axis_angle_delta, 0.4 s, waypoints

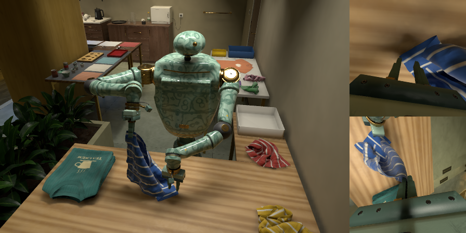R 461 -214 1150, 44 0 -90, 90 -1 44, 2. L 468 -12 846, 0 0 -100, -19 -98 0, 32. Base. Camera 1337 131 1801, -85 -13 -51, -15 99 0

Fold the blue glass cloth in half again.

right position: 0.0 0.0 0.0; rotation: 0.04 0.97 0.26 0.1; gripper: 0.0
left position: 0.0 0.0 -3.2; rotation: -0.96 -0.25 0.08 0.2
base: 0.0 0.0 0.0
